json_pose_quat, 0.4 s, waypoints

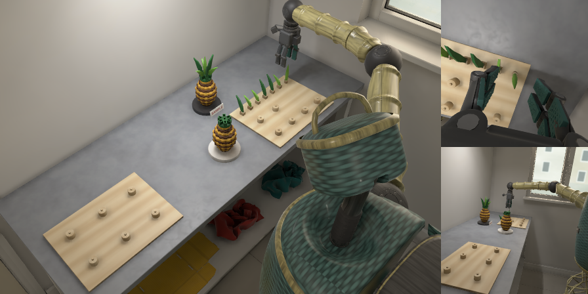R 831 -736 918, 0 1 -100, 7 -100 -1, 65. Base. Camera -132 499 1997, 51 -45 -73, -66 -75 -1
{"arm": {"position": [0.831, -0.736, 0.918], "rotation": [0.007, -0.999, -0.037, -0.002], "gripper": 0.065}, "base": [0.000, 0.000, 0.000]}

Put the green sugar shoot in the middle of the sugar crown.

{"arm": {"position": [0.833, -0.739, 0.846], "rotation": [-0.002, -0.999, -0.037, 0.001], "gripper": 0.034}}
